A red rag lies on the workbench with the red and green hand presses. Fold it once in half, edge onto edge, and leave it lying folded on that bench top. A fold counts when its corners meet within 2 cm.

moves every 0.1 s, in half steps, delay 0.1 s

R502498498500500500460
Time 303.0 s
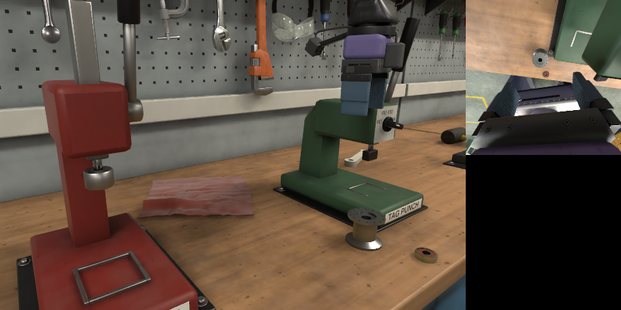C515 R553519382500600500558500581094e604393332

R488504500500496500500
R467510507500490500500
R446520512500484500500
R431530516500478500500
R420536518500474500500
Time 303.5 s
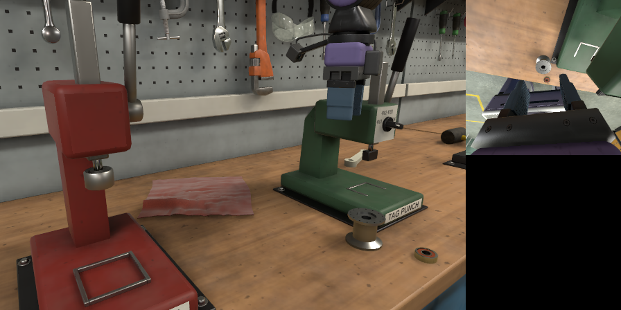C515 R544523384500600499550500586054e599395336

R414540521502472500500
R410544521502472502500
R412546521500472502500
R412546521500472500500
R412548521502472500500
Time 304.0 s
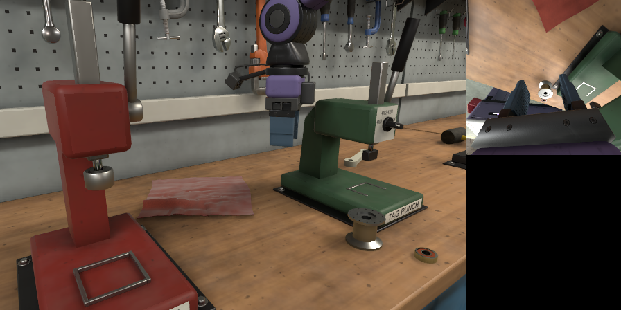C515 R520535390501600499526500597054e580406351

R412550521502470502500
R414550521500472502500
R416552521500472500500
R416556520502472500500
R423556516502478502500
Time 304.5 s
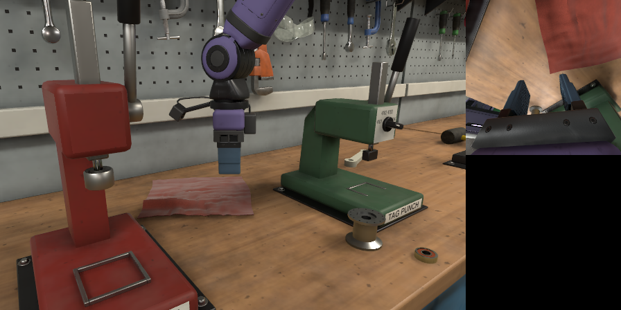C515 R495550396501600500499500600054e561422363

R435550514500488502500
R449544514
R464538509
R479526505
R492510501
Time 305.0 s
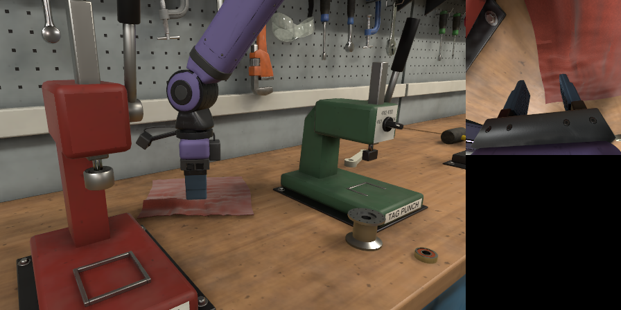C515 R481563400500600499491501600054e548438369

hold
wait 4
R502496498
hold
R502496498
hold
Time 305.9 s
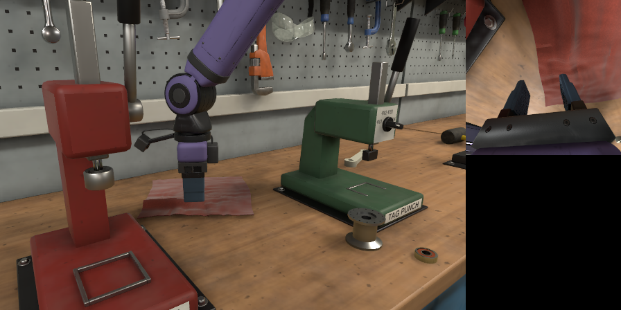C515 R480564400500600500491500600054e547439369

hold
R502510500500502500500
R504524503500504500500
R503534505502506500500
R503536505502506500500
R502534500500504500500
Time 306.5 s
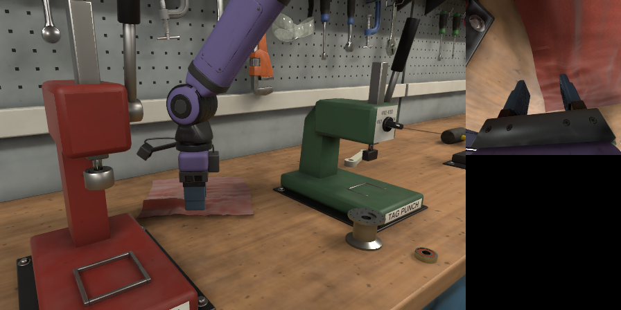C515 R481570401500600500495500600054e546442370

R502528500
R502518500
R502512500
R502506498
hold
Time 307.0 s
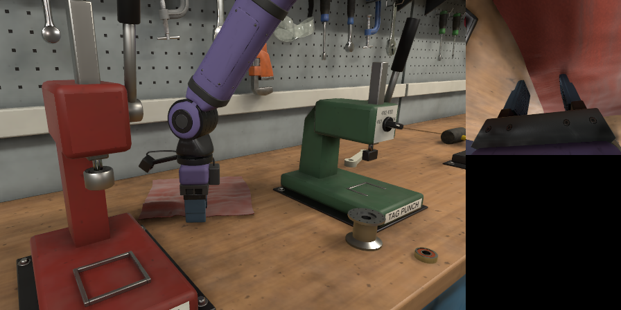C515 R481575401500600500496500600054e543446372

hold
R502506498498500500460
R502506498498500500460
R502506498498500500460
hold
R502506498498500500460
R503506494498500500490
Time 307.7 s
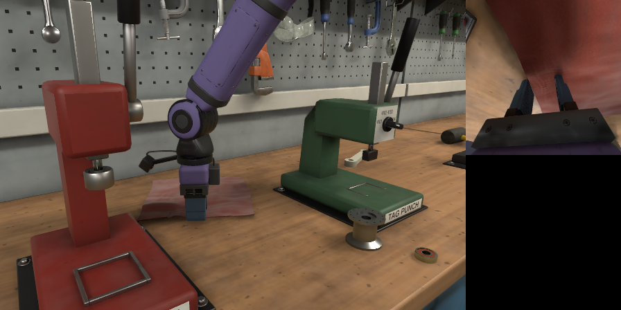C515 R481575402500600501496499600029e543446371

R503506494498500500494
R503506496498500500494
hold
R503506496500500500495
hold
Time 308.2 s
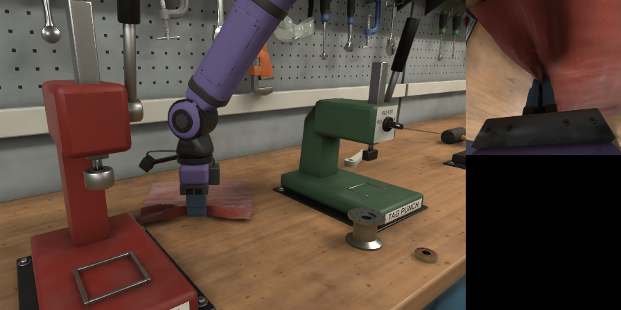C515 R481575401500600500496500600003e543446372

hold
hold
hold
R502494502490500498500
R501480508482500499500
R502472514476500498500
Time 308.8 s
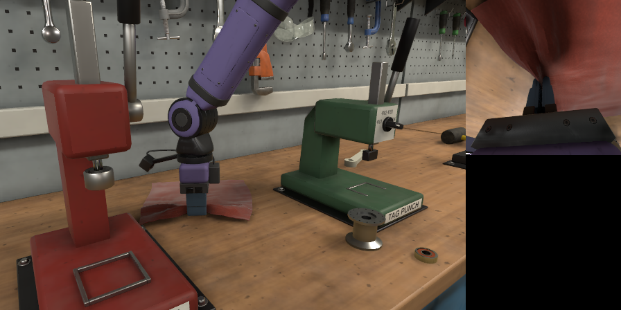C515 R481574402501600496496504600003e544446373

R500472516470500497500
R499476520466498499500
R499478522464498499500
R498478524464500499500
R500480528462500498500
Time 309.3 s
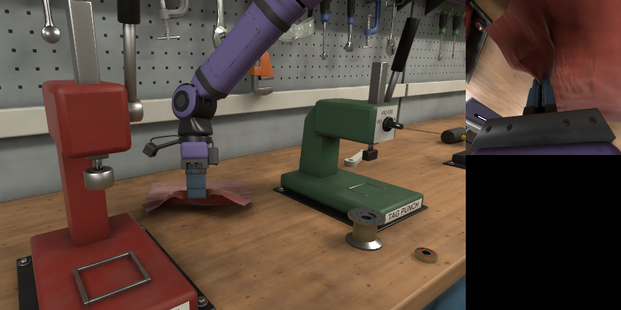C515 R480568407503594467495533594003e552453388

R499480532462498498500
R498482540466498499500
R495484560482496499500
R494488576502496502500
R495496572520498503500
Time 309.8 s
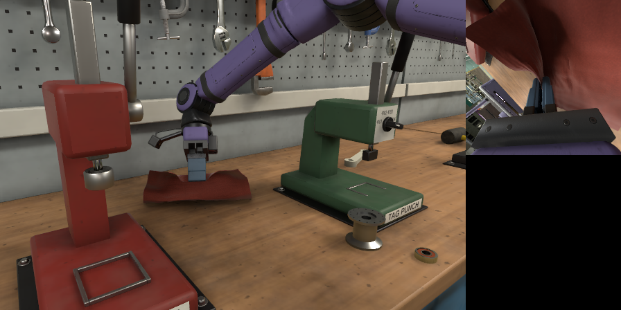C515 R479563421505583444494556583003e555470399

R497504558532498505500
R496512550538498504500
R497518546538498504500
R496520538532500503500
R497520530528500502500
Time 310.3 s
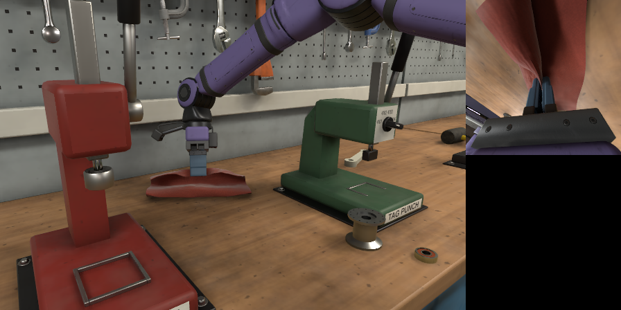C515 R478567436502595470491530595003e553470398

R499522522522500501500
R500520514516500500500
R501512506510500502500
hold
R502496500
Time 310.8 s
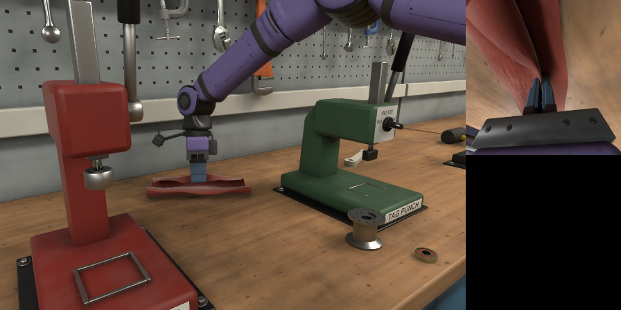C515 R477572441501599485491515598003e550469396

hold
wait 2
R500498498
hold
R500496498500500500540
R500496498500500500540
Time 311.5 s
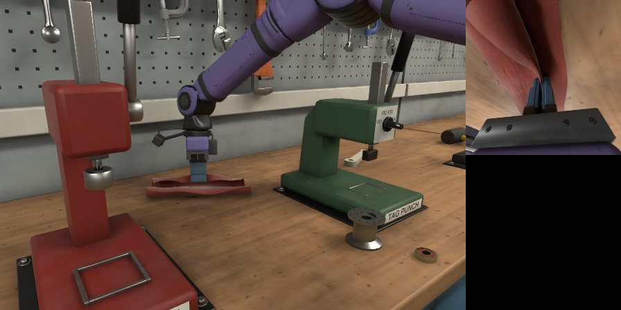C515 R477572441501599485491515598003e550469396

R500498498500500500535
R502498498
hold
hold
R500492498
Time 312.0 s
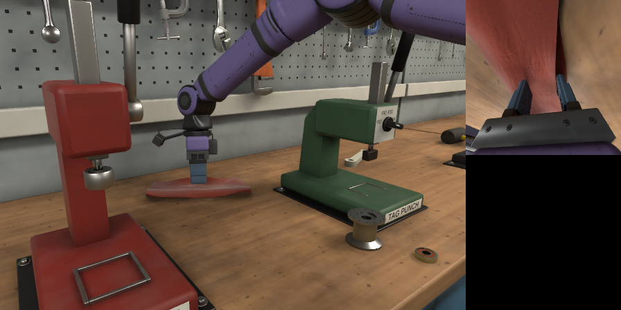C515 R477572441501599485491515598046e550469396

R503476496
R507458495502500500500
R517444496506500501500
R527436496508500501500
R541432496510500500500
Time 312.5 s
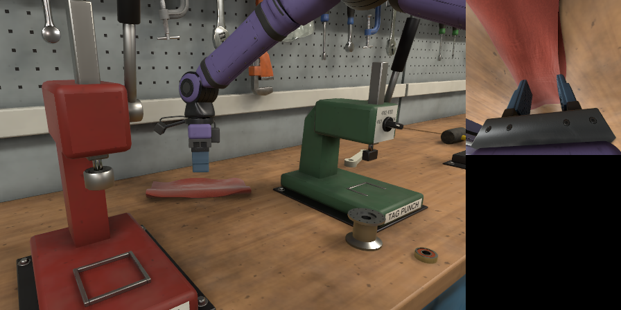C515 R480562441500599488491512599046e553462394

R555432498510500500500
R565440498510500502500
R573452499510500502500
R573462499510500500500
R565476500508500499500
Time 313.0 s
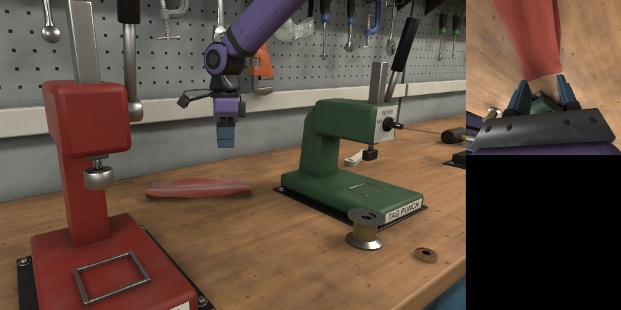C515 R498547441500600498490502600046e566438387

R555486498
R541492496
R521494497
hold
R500498498
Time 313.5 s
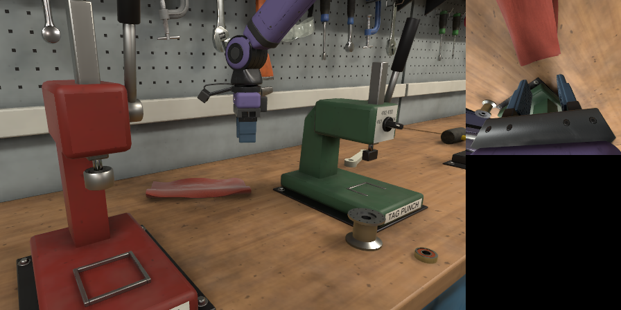C515 R507545441500600500490500600046e571433386

hold
hold
hold
hold
hold
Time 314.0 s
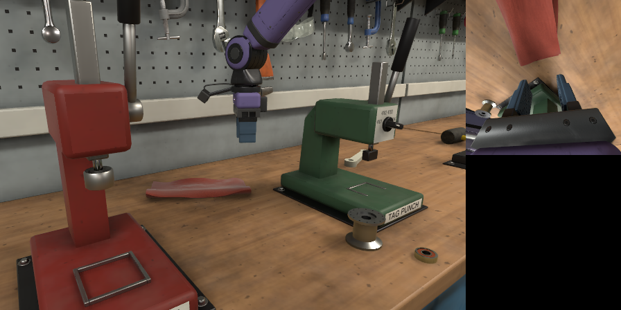C515 R507545441500600500490500600046e571433386

hold
hold
hold
hold
hold
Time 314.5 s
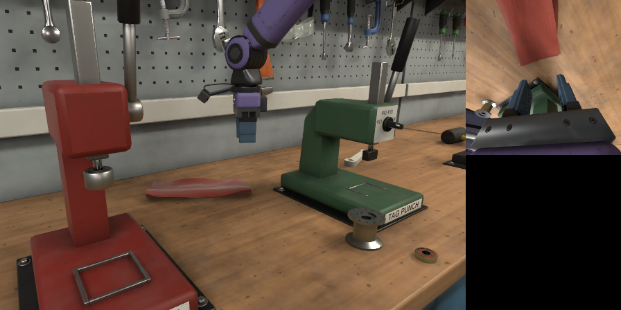C515 R507545441500600500490500600046e571433386

done
